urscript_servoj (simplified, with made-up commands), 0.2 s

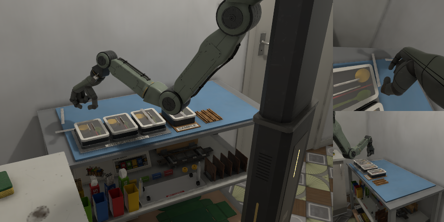R joints -8 27 87 9 -82 -9, 715 145 924, -7 3 -100, 94 33 -5, 16, tips 22 31 129, 23 80 131, 8 52 89, -13 49 79. Torso joints 681. Base. Camera -414 986 1599, 55 -70 -45, -78 -62 1
servoj([-0.1445, 0.4776, 1.5217, 0.1506, -1.4226, -0.1579])
rq_move(221)
set_thumb([0.022, 0.031, 0.129])
set_index([0.023, 0.080, 0.131])
set_middle([0.008, 0.052, 0.089])
set_ring([-0.013, 0.049, 0.079])
set_torso([0.681])
set_base([0.000, 0.000, 0.0000])

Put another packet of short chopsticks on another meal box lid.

servoj([-0.1983, 0.4784, 1.5186, 0.0367, -1.3842, 0.0428])
rq_move(227)
set_thumb([0.022, 0.032, 0.129])
set_index([0.023, 0.077, 0.130])
set_ring([-0.014, 0.048, 0.079])
